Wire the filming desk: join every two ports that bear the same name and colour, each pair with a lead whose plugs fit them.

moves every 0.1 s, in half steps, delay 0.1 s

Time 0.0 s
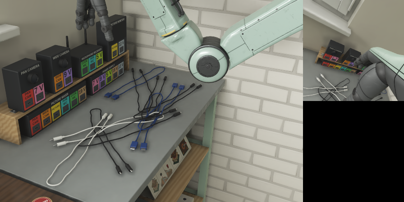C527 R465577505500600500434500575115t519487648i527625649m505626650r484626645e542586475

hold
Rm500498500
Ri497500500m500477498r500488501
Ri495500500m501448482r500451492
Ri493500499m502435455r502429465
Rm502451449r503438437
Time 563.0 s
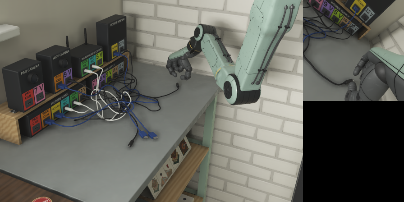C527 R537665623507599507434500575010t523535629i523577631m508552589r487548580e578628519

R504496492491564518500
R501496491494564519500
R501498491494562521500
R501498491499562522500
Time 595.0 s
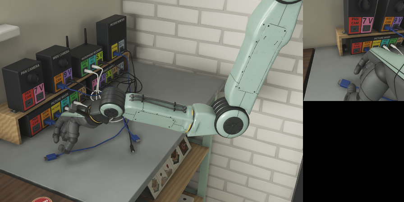C527 R433670493454585475453500588017t522531628i523582631m508553589r487548580e563636488

R482536489
R492532496
R498522501
R500514500
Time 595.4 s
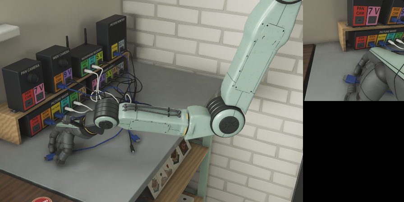C527 R429677491453585475453501588017t522531628i523582631m508553589r487548580e559635487

hold
hold
R502506499500500500500
hold
Rt499501500i500498500
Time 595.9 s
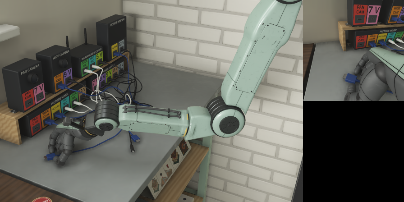C527 R429678491453585475453500588017t523531628i523581630m508553589r487548580e560635487

Rt500504500i501495500
hold
Rt500504500i501495500
Ri500495500
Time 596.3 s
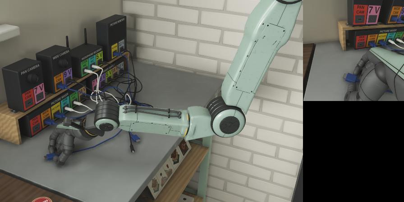C527 R429678491453585475453500588011t523534628i524577630m508553589r486549580e560635487

Rt499502500i500495500
Rt499502500i500495500
Rt500503499i501495498
Rt501515494i503485492m500500497r500500497
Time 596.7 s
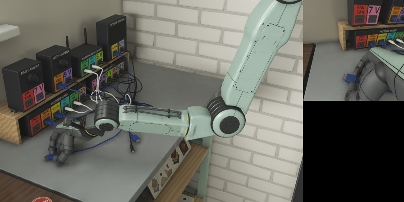C527 R429678491453585475453500588008t523536628i524573631m508553589r486549580e560635487

Rt502526487i505476485m500499496r500500496
R500504500t503528485i506474483
R500498500t503528485m500500496r500500496
R500490500t503528484i506473482m500500496r500500497
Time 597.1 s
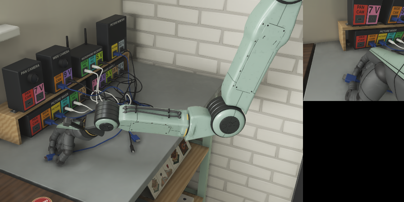C527 R429678491453585475453500588005t523537628i524572631m508552586r486549576e560635487

R500482500t503527485i506474483m500500496r500500497
R503474501t502523488i505478486m500500496r500501497
R505462503500502500500t502519490i504481488m500500496r500501497
R510454505500506500500t501515493i503485491m500500496r500501497
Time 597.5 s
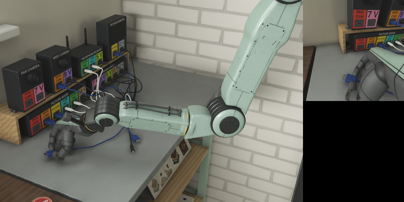C527 R430673491453585475453500588005t523538629i524572631m508552580r486549572e560635487

R520450510500516500500t501513494i503486492m500500497r500501497
R534452518499528498500t501514493i503485491m500501497r500501497
R543462521501536497500t502517491i504482489
R548476524501540497500t502520490i503480487m500502499r500502498
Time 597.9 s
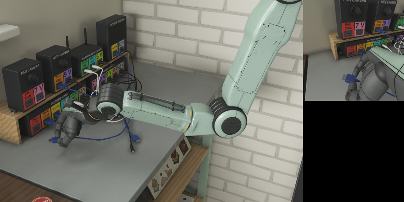C527 R435663494450585483468500595006t523538628i525572631m508553576r486551568e561635486

R549488526499542498500t503523488i504477485r500501499
R548496524499540498500t503526486i505475483
R543502521501536497500t503528484i504473481
R535504518501530497500t504528484
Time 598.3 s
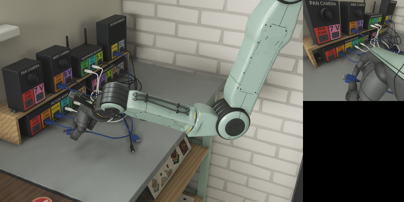C527 R446660500448585498497501600006t522538628i525572631m508554576r486552567e562636485

R526508515501520497500
R518510511499512498500
R510508505500506500500t504526485i505474482
Rt504522488i504477485m500500498r500501499
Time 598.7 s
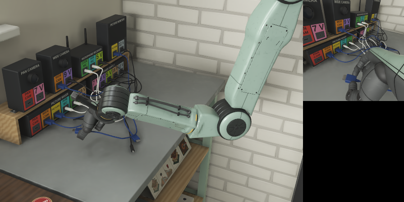C527 R451662503448586505511501599006t522538628i525572632m508554576r486552567e563636485

Rt503518491i503481488m500501497r500501498
Rt503514493i503485491
Rt502513494i501486492m500500499
Ri500486492m500499501r500500501
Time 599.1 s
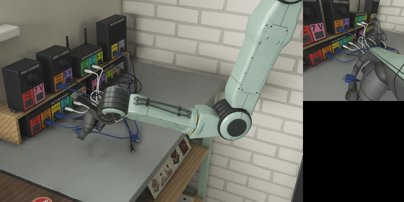C527 R451662503448585506511500599007t523538628i527572631m508555573r486552565e563636485

R500498500e496508499
Re493516498
Re491522499
Rm500500501r500499501e491526499
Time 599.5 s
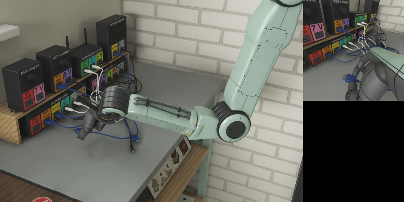C527 R451662503448585506511500599006t523537628i525572631m508554574r486552566e563638485

R500500500e491526499
R498500501e491520499
Re496510499
hold
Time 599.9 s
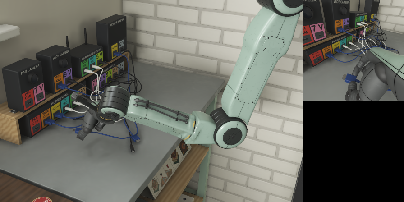C527 R451662503448585506511500599006t523537628i525572631m508554575r486552567e561643484

hold
hold
R500498500
R495484504500504500500
R485470507500510500500
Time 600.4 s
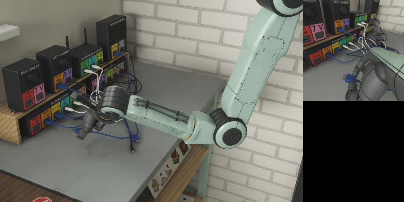C527 R451662504448585506512500599006t523537628i525572631m508554575r486552567e561643484

R468478513499520498500
R452498520499528498500
R442516528500530500500
R440528528500530500500t503517492i503483490m500500501
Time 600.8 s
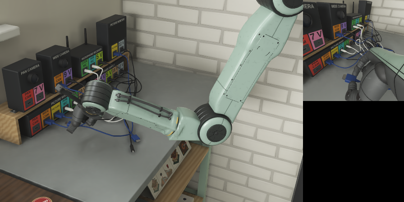C527 R443659508450586514528500596006t523537628i525572631m508554575r486552567e549639483

R444534527500526500500t503520490i503480488
R446534527500522500500t503523488i502478485
R448534526500520500500t503526486i499476483
R449534523500516500500t505528484i503473481
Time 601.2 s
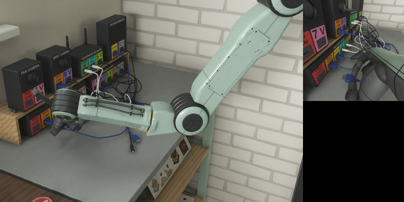C527 R430666514454586524546500589006t523538628i526572631m508554576r486552567e532631482

R453532522500510500500t505528484
R462524519i505473481
R475514513
R487506506500500500500
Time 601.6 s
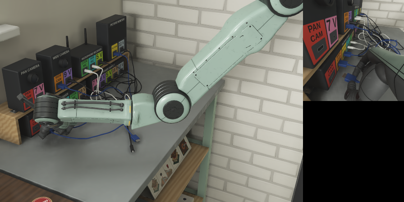C527 R421673519456586527552500585006t525537629i524571631m508554576r486552567e519621483

Rt502527484i505475483
R500500500t502523487i505479486m500500498r500501499
Rt501519490i503482489m500501497r500501498
Rt501515493i503486492
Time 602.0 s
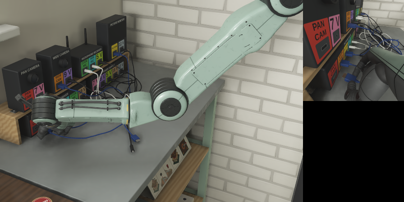C527 R420673519456586527552499585006t525537629i524571631m508554575r486552567e517620483

Rt500514494i502487493m500500499
Ri500487492m500499501r500500501
hold
hold
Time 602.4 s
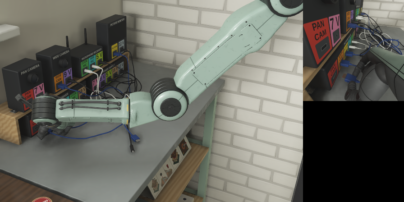C527 R420673519456586527552500585007t524537629i524571631m508554574r486552566e517620483

R491498503496492489500
R481496506493486479500
R478496509495490485500t502515493i503486492m500500501r500499501
R482500510t501514494i502487493
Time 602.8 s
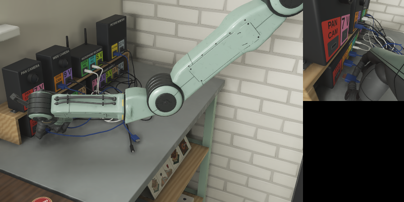C527 R417673520463590522547498588007t524537629i524572631m508554574r486552567e514617484

R487500506
R492498503m500500501
R494500502
R495500504
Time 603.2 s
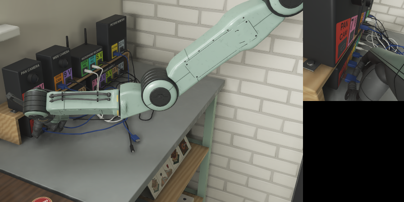C527 R415673521464591522546497589007t524537629i524572631m508554575r486551567e511613485

R497500503
hold
Rt502517492i503484491
Rt503520490i504482489
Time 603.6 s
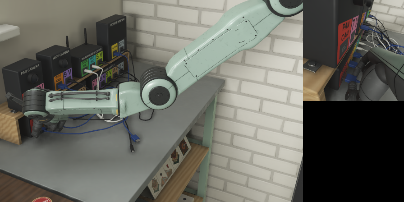C527 R415673522464591522546497589007t523537629i524572631m508554576r486551567e510612485

Rt503524487i505478486
Rt503526485i505476484
R500500500502498499500t504529483i506474482
R498500501
R494500502500500500500t503527485i505475483
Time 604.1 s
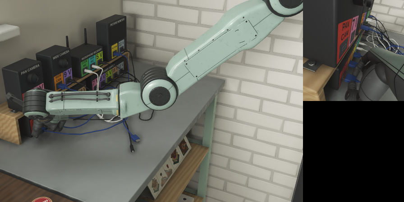C527 R415673522464591522545497589006t524537629i524572631m508554576r486551567e510612485

R492500503500502500500t502523487i504478486m500500499r500501499
R492500503500504500500t503525486i505477485
R492500503t503527484i505475483
R493500504t503528483i505474481
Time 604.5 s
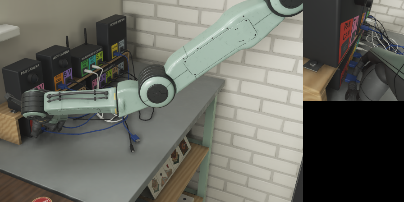C527 R414673522464591523547496588006t523537629i524572631m508554575r486552567e508610485

R493500504m500500501r500499501
hold
Rt504528483
hold
hold
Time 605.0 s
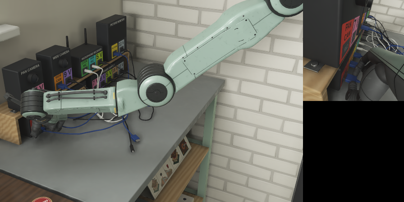C527 R414673522464591523547496588006t523538629i524572631m508554576r486551568e508610485

R495500504
hold
hold
R497500503
R493500504
